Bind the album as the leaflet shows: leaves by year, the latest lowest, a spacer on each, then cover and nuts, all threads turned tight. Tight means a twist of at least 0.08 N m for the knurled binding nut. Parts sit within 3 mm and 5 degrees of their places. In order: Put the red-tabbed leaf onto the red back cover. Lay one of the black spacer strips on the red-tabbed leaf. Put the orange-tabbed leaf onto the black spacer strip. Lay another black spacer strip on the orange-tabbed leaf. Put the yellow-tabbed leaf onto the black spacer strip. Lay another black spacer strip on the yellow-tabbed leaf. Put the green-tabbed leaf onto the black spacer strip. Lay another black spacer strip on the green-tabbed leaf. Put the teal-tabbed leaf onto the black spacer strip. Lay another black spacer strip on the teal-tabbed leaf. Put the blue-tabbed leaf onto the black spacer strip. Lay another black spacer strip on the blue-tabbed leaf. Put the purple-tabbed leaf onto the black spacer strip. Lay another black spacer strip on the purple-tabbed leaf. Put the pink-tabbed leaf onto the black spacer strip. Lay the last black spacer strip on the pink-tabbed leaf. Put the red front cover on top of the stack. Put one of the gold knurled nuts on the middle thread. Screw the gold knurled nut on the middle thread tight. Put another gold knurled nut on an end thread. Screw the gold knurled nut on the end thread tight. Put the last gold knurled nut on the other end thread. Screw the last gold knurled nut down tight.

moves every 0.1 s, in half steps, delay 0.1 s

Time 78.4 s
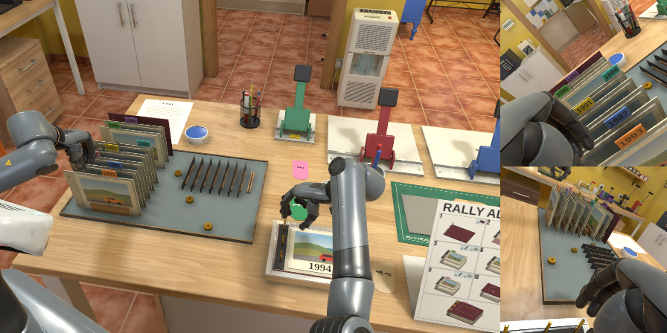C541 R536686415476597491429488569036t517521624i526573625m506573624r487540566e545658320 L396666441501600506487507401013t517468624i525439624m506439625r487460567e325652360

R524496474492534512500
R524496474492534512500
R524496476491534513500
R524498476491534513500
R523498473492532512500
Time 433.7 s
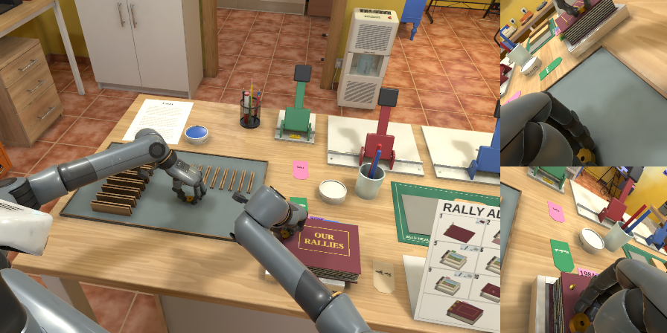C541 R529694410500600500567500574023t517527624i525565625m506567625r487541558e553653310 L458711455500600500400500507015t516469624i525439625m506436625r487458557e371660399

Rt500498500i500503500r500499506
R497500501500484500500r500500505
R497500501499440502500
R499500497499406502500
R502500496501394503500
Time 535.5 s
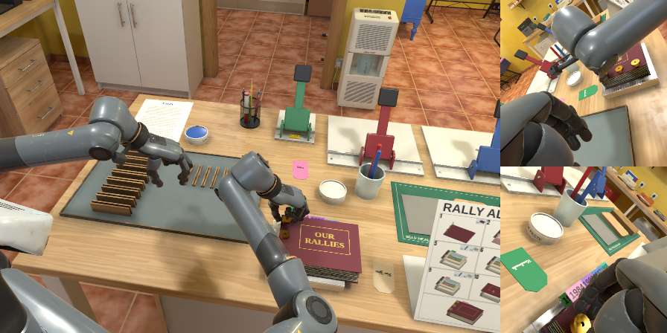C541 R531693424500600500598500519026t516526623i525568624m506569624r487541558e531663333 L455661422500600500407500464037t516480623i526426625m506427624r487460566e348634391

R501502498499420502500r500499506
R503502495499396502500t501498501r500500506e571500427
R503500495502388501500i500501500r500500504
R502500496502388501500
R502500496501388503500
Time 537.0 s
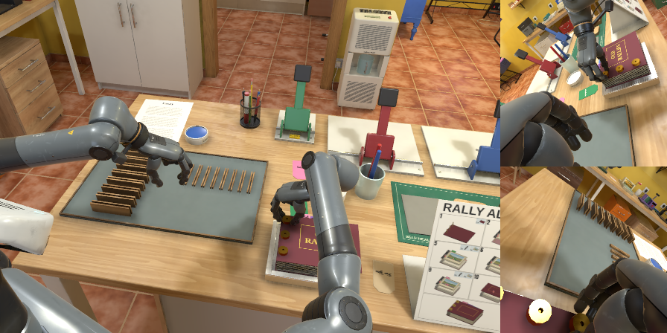C541 R532694423500600500410500544020t517529624i525567624m506564625r487540567e542651328 L455661422500600500407500464037t516480623i526426625m506427624r487460566e348634391

Rt500506498i500497500m500498499r500500499
R498502499498524499500t501510497i500494499m500495498r500500497
R498500499498568499500m500495498
R496498498500598500500t501509498i500498499m500497498r500500497
R496500498500604500500t501510497i500497499m500496498r500500497e533530431
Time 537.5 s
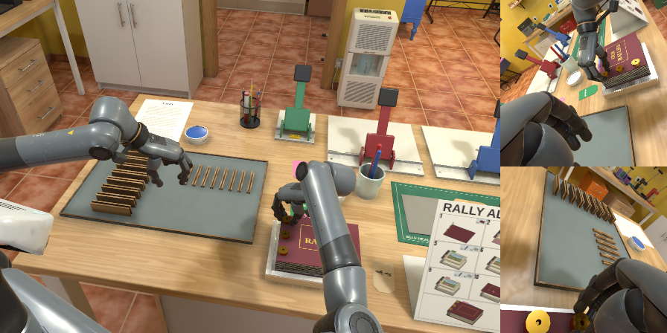C541 R532694423501600499430501571017t517531623i525565624m506563625r487540564e546653322 L455661422500600500407500464037t516480623i526426625m506427624r487460566e348634391

R496500500500604500500t502511497i500495499m500494498r500500497e506552458
R495498502501608498500t502512496i500494498m500493497r500500497e490556479
R495498504501608498500t502513496i499493498m500492497r500500497
R495498504501610498500
R495496504501610498500t501508498i500497499m500496498
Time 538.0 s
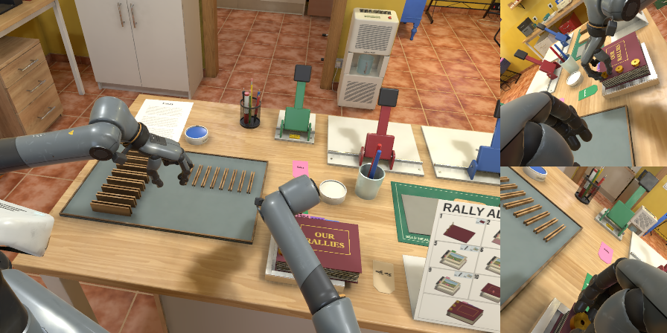C541 R531694423500600499522501598016t517531623i525564624m506563624r487540559e548663312 L455661422500600500407500464037t516480623i526426625m506427624r487460566e348634392

R497496505499610497500t500501500i500500501m500500501r500500501
R498494504499590497500t500499500i500501500m500501500r500500502
R498496504499546497500t501499500i500502500m500502500
R499498502499512497500t501499499i500503499m500502499
Rt501498500i500503500m500502500
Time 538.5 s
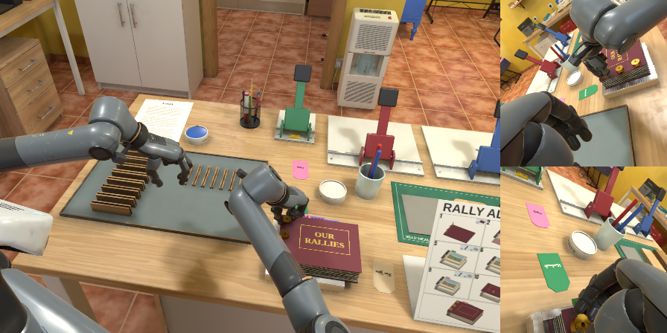C541 R531694424500600500580500559021t516529624i525566624m506566625r487540560e538667324 L455661422500600500407500464037t516480623i526426625m506427624r487460566e348634391

Rt500497500m500503500
hold
R498500499500480500500t500497500m500502500r500500502
R499500497500436500500i500501500r500500504
R502500496499402502500r500500505e550486442
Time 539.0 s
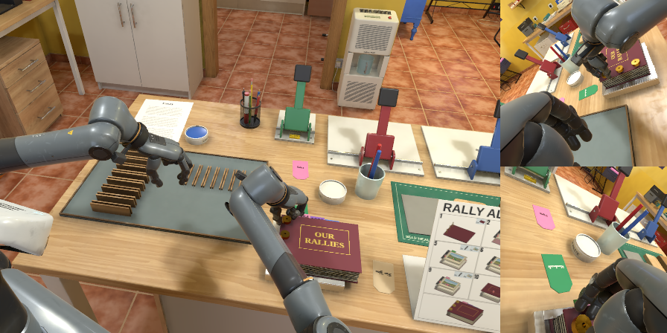C541 R530694424500600499572500569027t517525623i525568624m506569625r487540562e539667323 L455661422500600500407500464037t516480623i526426625m506427624r487460566e348634391

R503500495501390503500t500499500
R503500495501390503500r500500502
R504502497502392501500i500501501
R504498500504394502500t500504500i500497500m500495500r500500501
R503498499501394503500i500496500
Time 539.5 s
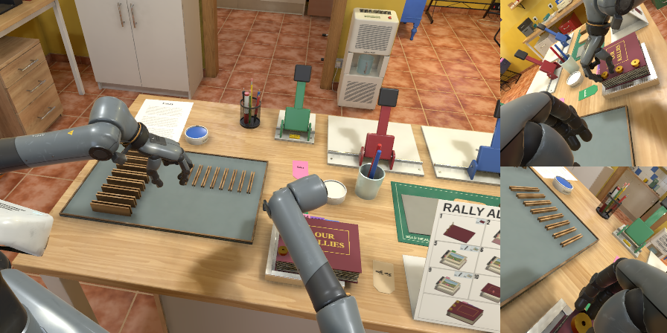C541 R531694423501600499481501598029t517524623i526570625m506569625r487540566e549662312 L455661422500600500407500464037t516480623i526426625m506427624r487460566e348634391

R503498499501408503500t500504500i500495500m500495500
R500498500503446504500t500503500i500496500m500495500
R498498499t500503500i500496500m500500499
Rt501500500i500499500m500499500
Rt501506498i500498499m500497498r500500499
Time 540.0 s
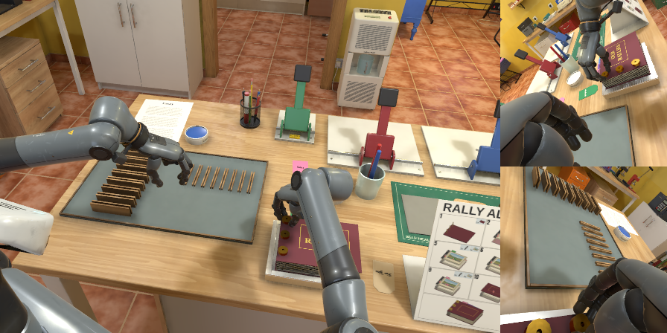C541 R531694423500600501433500575019t516528624i525564625m506564625r487540567e547657318 L455661422500600500407500464037t516480623i526426625m506427624r487460566e348634391

Rt501510497i500496498m500493498r500500497
hold
R500500500498530499500i500496499r500500497
R500500500498572499500r500500497
R498498499498596499500t501509498r500500497
R497498501500602500500t501511498i500495499m500494498r500500497
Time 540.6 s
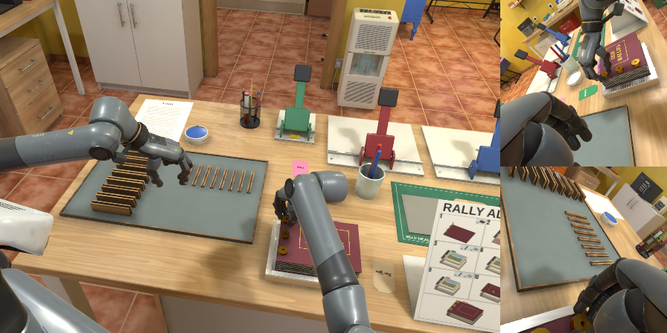C541 R531694423501600499455501589017t517530623i525563624m506563624r487540563e549659315 L455661422500600500407500464037t516480623i526426625m506427624r487460566e348634391

R496500503501602498500t502512497i500494499m500492497r500500497
R496498503501602498500t503514496
R496498503499602497500m500491496r500501498
R499498502498602499500t503511497i500497499m500491496
R500498500501574498500t502505499i500499500m500495499
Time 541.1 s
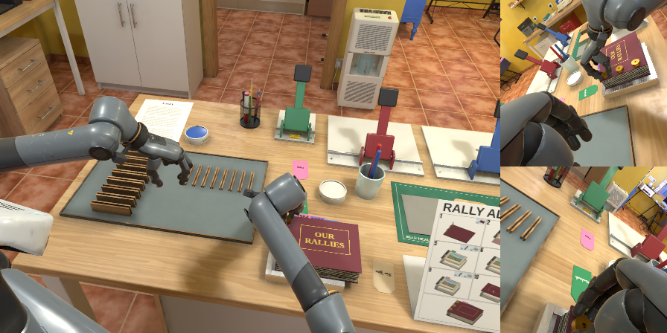C541 R530694424500600499545501589015t515531623i525561624m506565625r487540558e546664316 L455661422500600500407500464037t516480623i526426625m506427624r487460566e348634391

R498498499499532497500t501499500i500501500m500499500r500499501
R499498497498508499500t501499500i500502500m500499499
Rt500498500i500503500m500500499
Rt500497500i500503500m500500499
Rt500496500i500504500m500502499
